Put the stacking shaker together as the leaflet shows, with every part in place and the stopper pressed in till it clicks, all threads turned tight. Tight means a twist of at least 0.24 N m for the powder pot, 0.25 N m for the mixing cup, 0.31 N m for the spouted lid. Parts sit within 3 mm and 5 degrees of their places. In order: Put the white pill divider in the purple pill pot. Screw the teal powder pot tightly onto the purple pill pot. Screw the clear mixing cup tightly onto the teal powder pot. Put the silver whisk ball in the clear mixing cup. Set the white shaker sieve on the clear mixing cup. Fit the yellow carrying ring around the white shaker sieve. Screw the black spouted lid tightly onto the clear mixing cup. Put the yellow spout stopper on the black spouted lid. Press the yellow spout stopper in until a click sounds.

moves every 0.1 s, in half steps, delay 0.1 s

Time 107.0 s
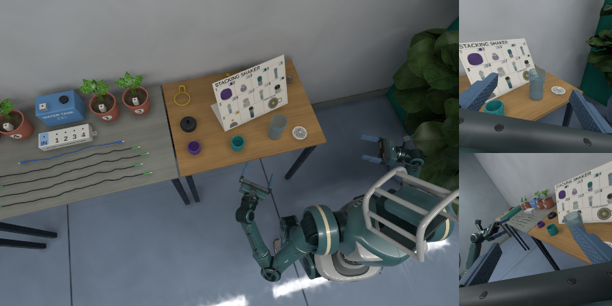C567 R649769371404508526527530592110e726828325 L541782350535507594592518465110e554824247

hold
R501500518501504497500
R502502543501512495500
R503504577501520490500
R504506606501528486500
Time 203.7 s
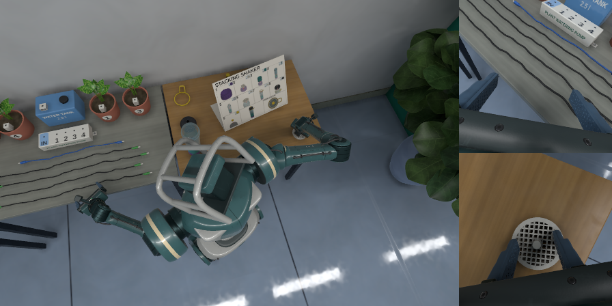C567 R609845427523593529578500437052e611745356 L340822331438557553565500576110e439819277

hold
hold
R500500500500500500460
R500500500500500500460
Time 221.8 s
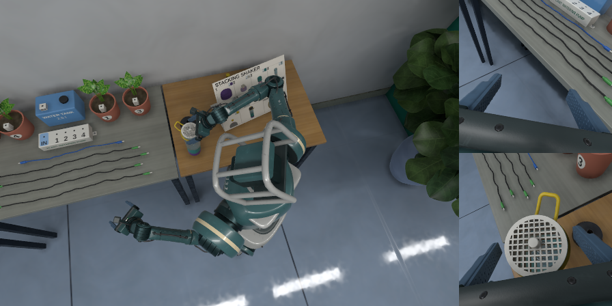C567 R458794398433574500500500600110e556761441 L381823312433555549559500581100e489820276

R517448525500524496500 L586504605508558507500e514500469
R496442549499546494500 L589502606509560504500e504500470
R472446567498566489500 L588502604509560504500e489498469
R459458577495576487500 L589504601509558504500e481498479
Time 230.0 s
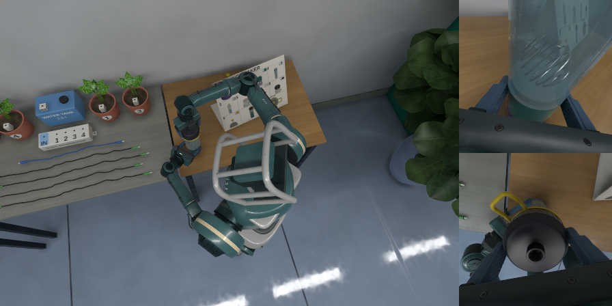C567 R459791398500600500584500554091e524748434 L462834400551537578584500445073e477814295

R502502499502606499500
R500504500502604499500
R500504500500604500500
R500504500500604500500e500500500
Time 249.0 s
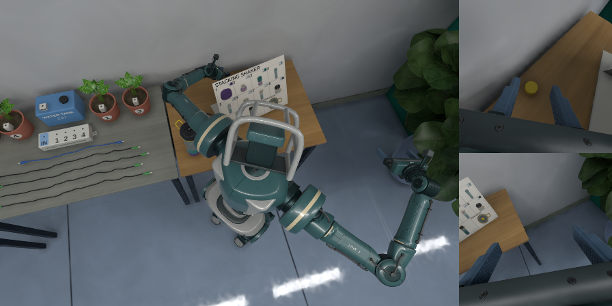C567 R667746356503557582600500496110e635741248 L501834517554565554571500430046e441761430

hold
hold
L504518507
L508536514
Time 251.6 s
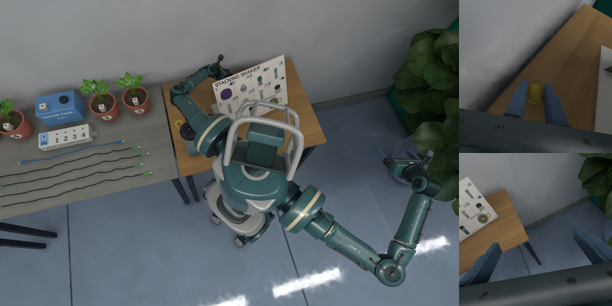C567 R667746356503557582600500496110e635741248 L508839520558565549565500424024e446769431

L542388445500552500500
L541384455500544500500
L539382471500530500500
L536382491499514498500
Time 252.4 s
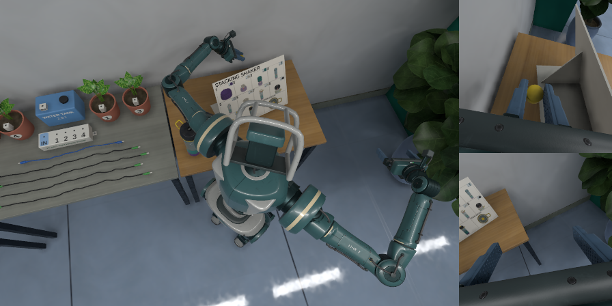C567 R667746356503557582600500496110e635741248 L524789509572565523530500405024e443754434

L509458532499476498500
L504482514
hold
hold
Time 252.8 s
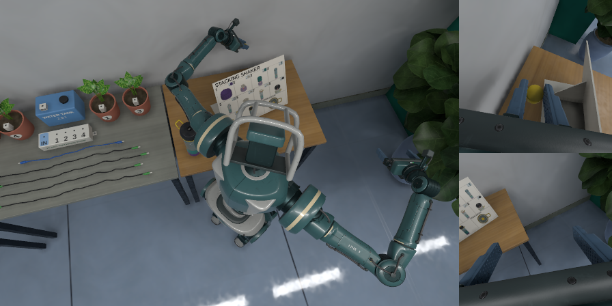C567 R667746356503557582600500496110e635741248 L527778516568565534545500411024e447754436

hold
hold
B498499502
B494495509
B487490519
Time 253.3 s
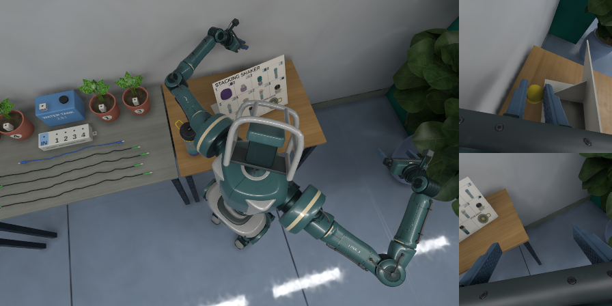C567 R667746357503557582600500497110e635741248 L526779516568565534545500411024e446754436

B480484530
B473479539
B468474547
B463469554
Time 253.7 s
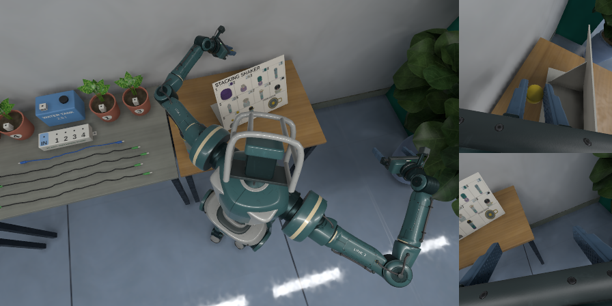C567 R663746359495558582600500507110e640741248 L506778503564565541554500416024e437754419

B459466560
B457463565
B455462567
B454461569
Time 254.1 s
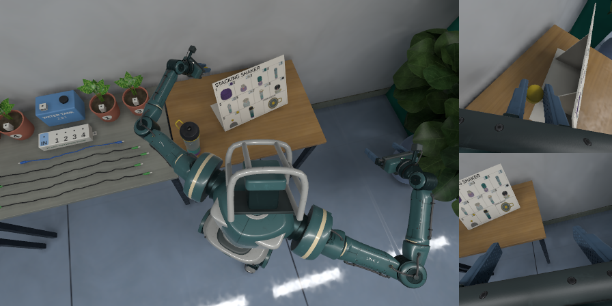C567 R654746360480557579597500525110e652741248 L473778474556565552569500427024e421754380

L500500500 B454460570
B455461569
B457463565
B459466561
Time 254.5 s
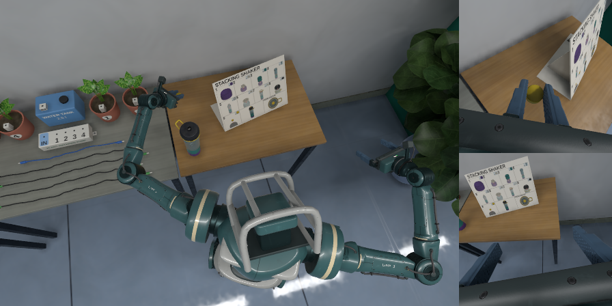C567 R645746361466557574591500542110e665741250 L447778439545565562581500441024e412754331

B463470555
B468474548
B473478540
B479483531
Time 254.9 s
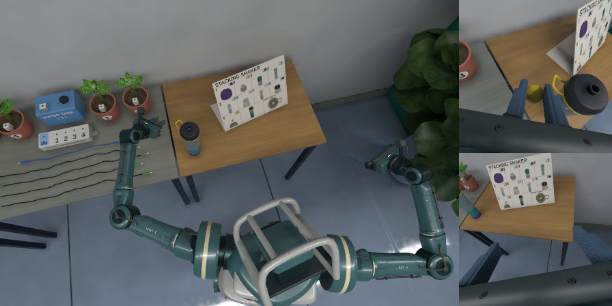C567 R636746360453557567581500558110e675741254 L426778400533565569590500457024e412754291

B485488521
L499502503 B492494511
hold
hold
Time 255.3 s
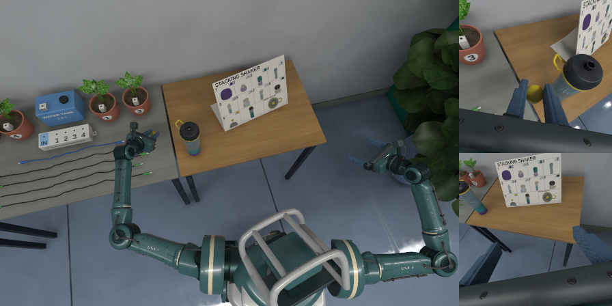C567 R633746359449557564578500563110e679741256 L422778387529565571592500462024e414754275

hold
hold
hold
L521496504500506500500
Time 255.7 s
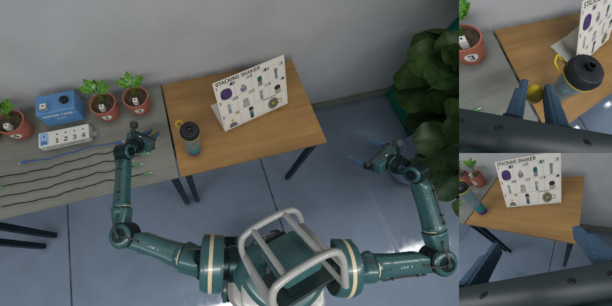C567 R633746359449557564578500562110e679741256 L422778388529565570592500462024e414754275

L544494509500512500500
L573490511500518500500
L595488512500524500500
L605490513500526500500
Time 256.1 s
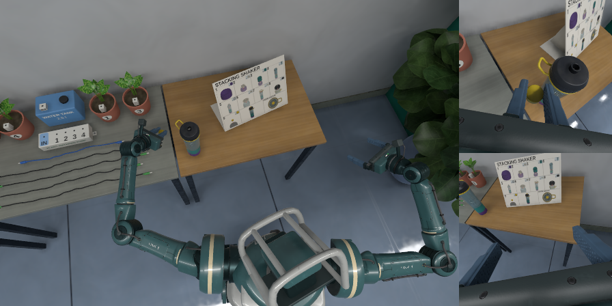C567 R633746359449557564578500562110e679741256 L434777390536565567588500453024e415755278

L600494514500526500500
L580498511500520500500
L556500509500514500500
L528500505500508500500
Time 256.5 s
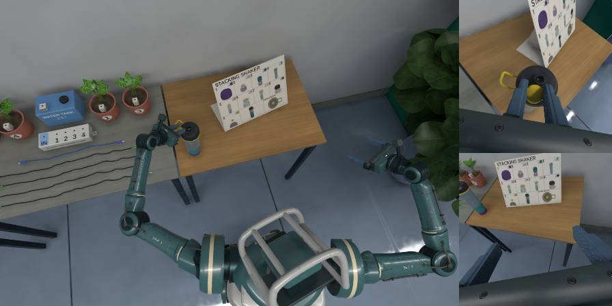C567 R633746359449557564578500562110e679741256 L453776393547565560579500438024e419759286

L508500502
hold
hold
hold
L511502515
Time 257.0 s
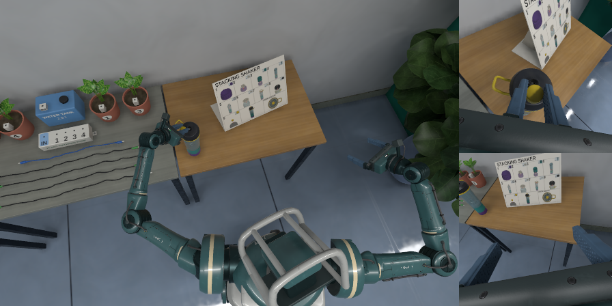C567 R633746359449557564578500562110e679741256 L456776393548565559577500437024e421759288

L523504528
L525512532
L519518524
L507520512502498499500
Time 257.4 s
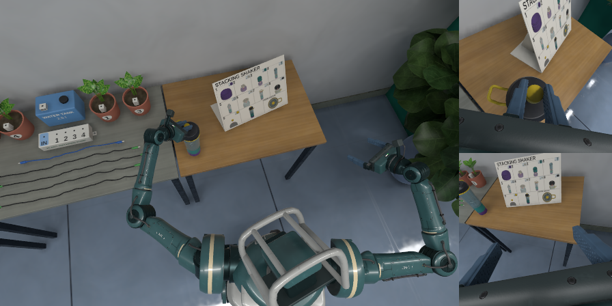C567 R633746359449557564578500562110e679741256 L460777398548565559577500436024e424761293

L502520503
L500520500
L500518500
hold
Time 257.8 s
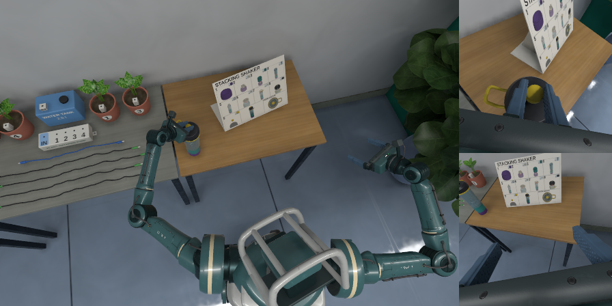C567 R633746359449557564578500562110e679741256 L460781399548564560578500437024e425762294

hold
hold
L500504500500500500516
hold
hold
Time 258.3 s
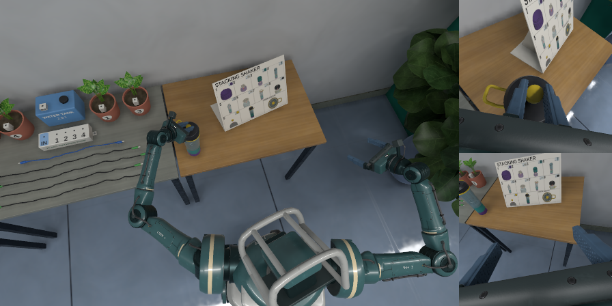C567 R633746359449557564578500562110e679741256 L461782399548564560578500437025e425763293

hold
L500496500
L500484500
L498470501
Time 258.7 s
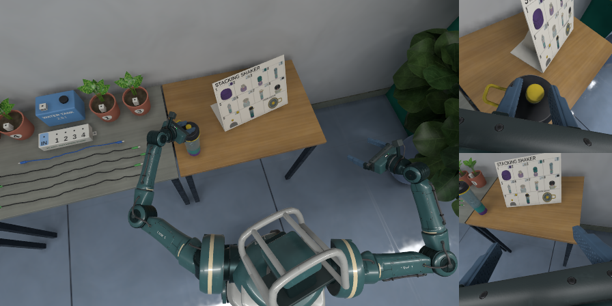C567 R633746359449557564578500562110e679741256 L460782399548564560578500437040e425763293

L486468508
L476476514
L474494515
L479512512
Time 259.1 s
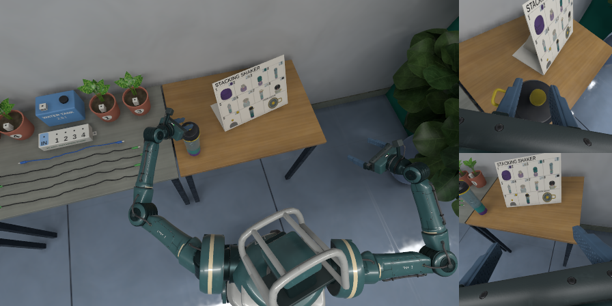C567 R633746359449557564578500562110e679741256 L459777400548564560578500437040e425761296

L491520508
L498522504e500502500
L501524502e499502498
L499536503
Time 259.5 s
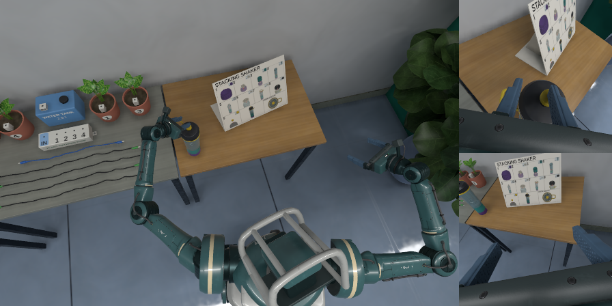C567 R633746359449557564578500562110e679741256 L455779403548564560578500437040e426761297

L499546503
L501556502
L501564502
L499570503491502508500
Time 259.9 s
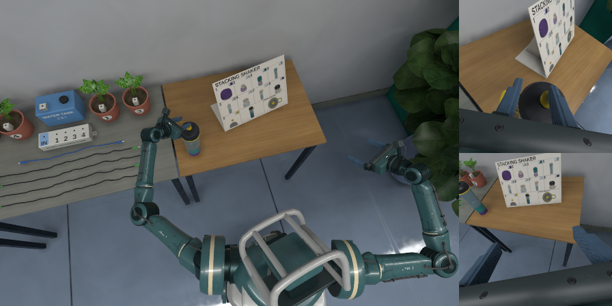C567 R634746358449557564578500563110e679741256 L456779403550561562578500437040e426762296

L498572501
hold
hold
L496572500
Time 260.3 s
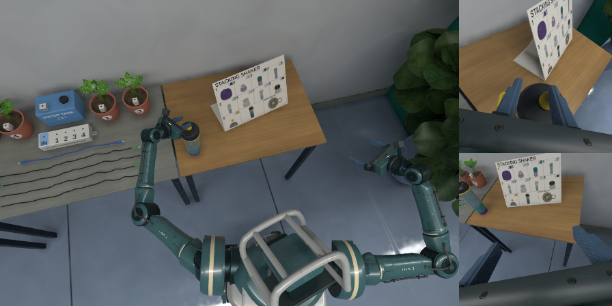C567 R634746358449557564578500562110e679741256 L456779403551559562578499437040e427763296

hold
L496574500
L496576500
hold
L498578501
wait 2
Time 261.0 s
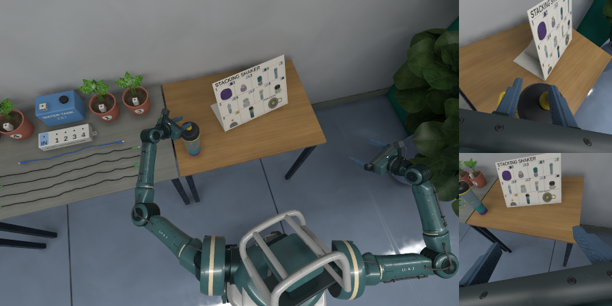C567 R634746358449557564578500562110e679741256 L456779403552558563578499437040e427763296

hold
L496580500
L496582500
hold
L496584500
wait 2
L495560499
L495532496
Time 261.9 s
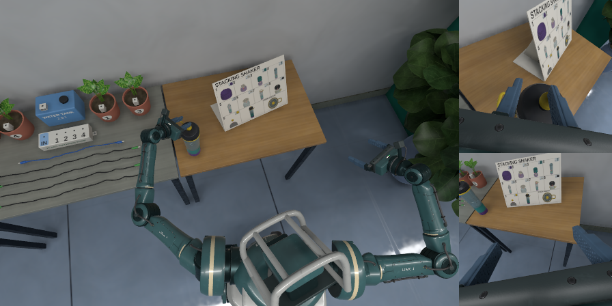C567 R634746358449557564578500562110e679741256 L456779403552558563578498437040e427764296

L506490494491502512500
L523450491496502509500
L565448485505502501500
L603484475508502498500e492504486
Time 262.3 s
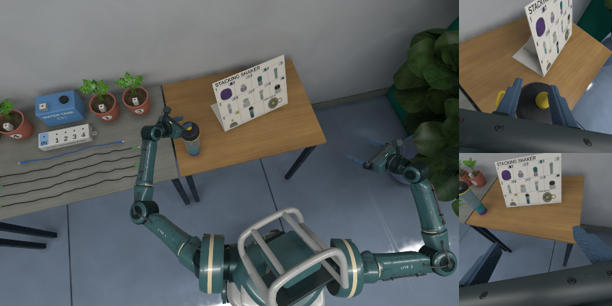C567 R633746359449558564578500563110e679741256 L458775402550563559577499436040e426761297

L615530468507502496500e491520477
L603552463506500494500e492524474
L585568455506498494500
L571568452505496497500e498544469
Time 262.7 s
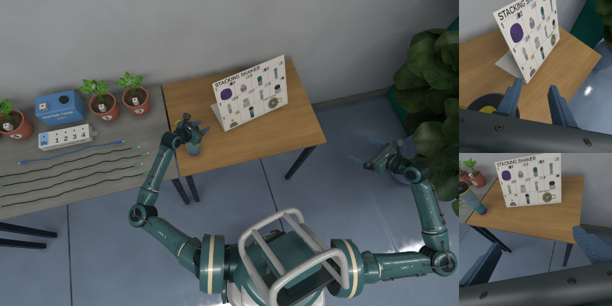C567 R633746359449557564578500562110e679741256 L480778396552558562577500436040e425764293

L550554462e525584479
L528538477500496500500e544602484
L512532484499494498500e546590483
L512528484500494500500e543570482
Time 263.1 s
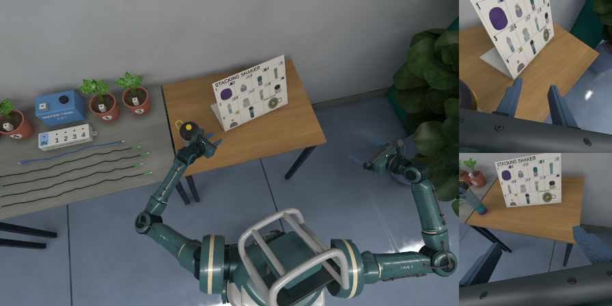C567 R633746359449557564578500562110e679741256 L492789388552556565578500438040e429779288

L514528485500496500500e541560483
L517528486500496500500e539552484
L523538480498494501500e551562477
L541562463498488501500e590594455
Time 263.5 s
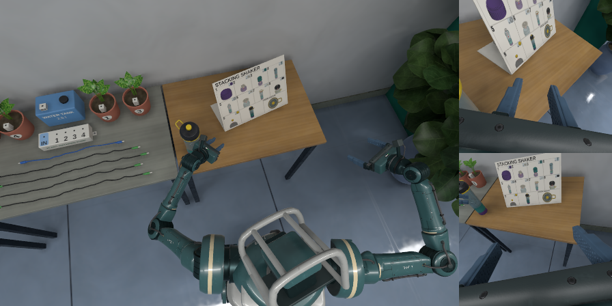C567 R633746359449557564578500563110e679741256 L495795384550555567580500441040e437793284

L552586447498480501500e623608429
L556594442497476502500e633596411
L555590443497476502500e636570407
L545574453498480501500e625546416
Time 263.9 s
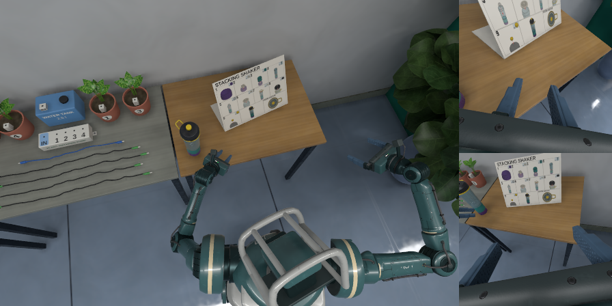C567 R633746359449557564578500562110e679741256 L506810374541556572587500451040e461813271

L530552469499486503500e598524438
L514526485e554510469
L505508497
hold
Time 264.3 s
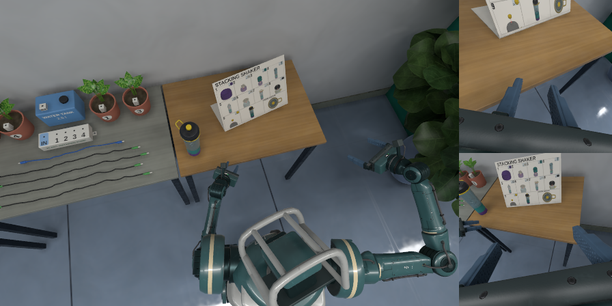C567 R633746359449557564578500562110e679741256 L513821367533557575592500460040e481819257

hold
hold
hold
hold
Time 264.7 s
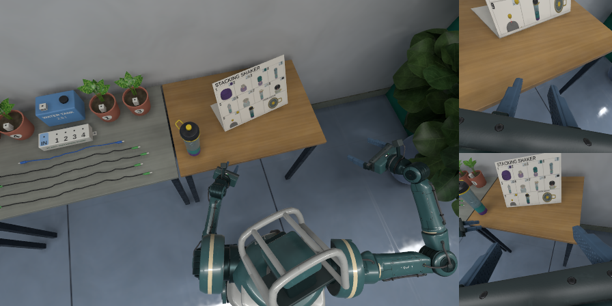C567 R633746359449557564578500562110e679741256 L513821367533557575592500460040e481819257

hold
hold
hold
hold
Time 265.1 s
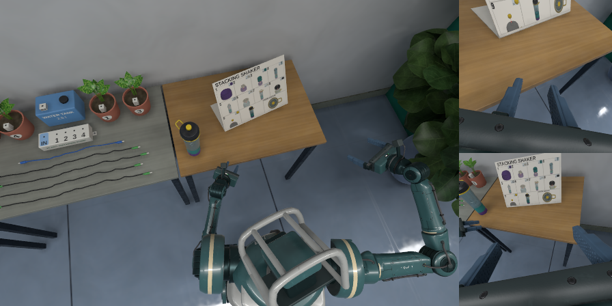C567 R633746359449557564578500562110e679741256 L513821367533557575592500460040e481819257

done
